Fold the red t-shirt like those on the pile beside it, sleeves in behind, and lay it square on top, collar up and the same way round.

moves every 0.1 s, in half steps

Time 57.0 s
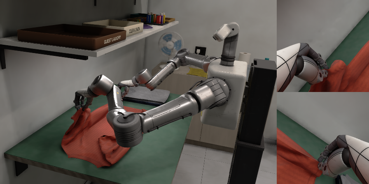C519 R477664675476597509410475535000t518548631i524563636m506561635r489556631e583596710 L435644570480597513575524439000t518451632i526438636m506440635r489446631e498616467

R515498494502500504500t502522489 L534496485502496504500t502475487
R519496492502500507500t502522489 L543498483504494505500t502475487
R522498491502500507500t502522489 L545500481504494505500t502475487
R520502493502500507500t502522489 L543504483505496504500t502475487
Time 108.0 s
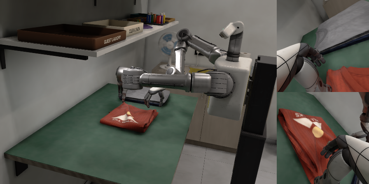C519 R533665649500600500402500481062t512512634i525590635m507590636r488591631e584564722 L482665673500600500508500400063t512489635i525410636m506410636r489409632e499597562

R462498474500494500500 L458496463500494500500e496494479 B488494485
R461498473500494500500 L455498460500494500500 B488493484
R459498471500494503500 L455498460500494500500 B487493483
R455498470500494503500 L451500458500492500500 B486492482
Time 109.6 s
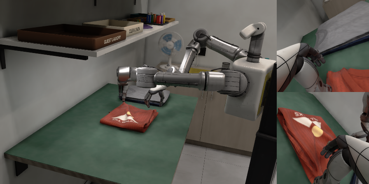C519 R533665650501600500402501482062t512512634i525590635m507590636r488591631e608561705 L483665674500600500507500400063t512489635i525410636m506410636r489409632e516596569

R475498483499496502500 L472498474500496500500 B492496489
R478498486500496500500e481498475 L476498479500496500500 B493496490
R483498489e483498477 L481500483499496502500 B494496492
R489496492499498502500e490502487 L485498486 B496497495
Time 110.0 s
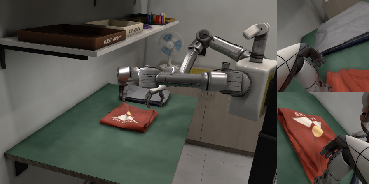C519 R534665650501600500402501483062t512512634i525590635m507590636r488591631e612560702 L483665674500600500507500400063t512489635i525410636m506410636r489409632e519596570

R495498494e492506494 L492496491 B497499496
R495500496e494506495 L496498495
Re497504498
hold
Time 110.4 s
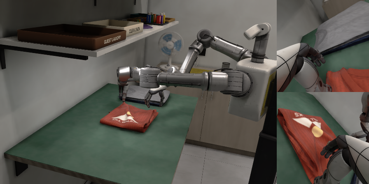C519 R534665649500600499402500483062t512512634i525590635m507590636r488591631e612561701 L483665674500600500507500400063t512489635i525410636m506410636r489409632e519596570

hold
hold
R504504501500506503500t500501500i500499500m500499500r500499500 L506504499497502500500
R502512501501514506500 L506510499494504501500i500499500m500499500r500499500
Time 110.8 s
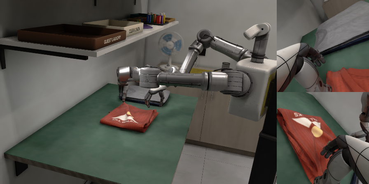C519 R534665649499600499401499484062t512512634i525590635m507590636r488591631e613562701 L483665674500600499506499400063t512489635i525410636m506410636r489409632e519596571

R500516503500516507500 L504514501494504501500
R503514502500514507500i500499500r500499500 L504514501494502501500t500501500i500498500m500498500r500498500
R503514502500514507500 L507514500493504500500m500499500r500499500
R503514502500516507500 L507512500493504500500t500502500m500498500r500498500
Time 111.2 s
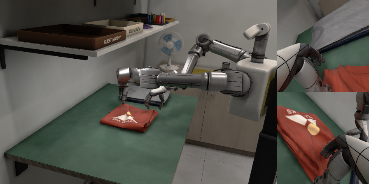C519 R533669650494600500400494496061t512513634i525589635m507590636r489590631e613569704 L484669674500600494503494400065t512489635i525408636m507408636r489408632e520598574

R503514502501516508500 L506512499494504501500i500499500m500499500r500499500
R502514501501514508500 L504512501494502501500
R503512500499508504500 L504510501
R503508500 L503508500
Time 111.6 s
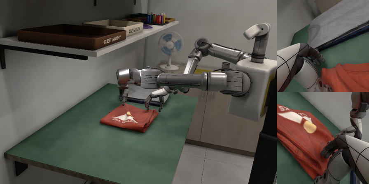C519 R533672650490599500401490506061t512513634i525589635m507590636r489590631e612576706 L484672674500600491502491400067t512491635i525408636m507407635r489407632e521599577

R503508500 L504508498
R503510500 L504508498
R503512500 L503512500500502500500
R502514501 L503512500
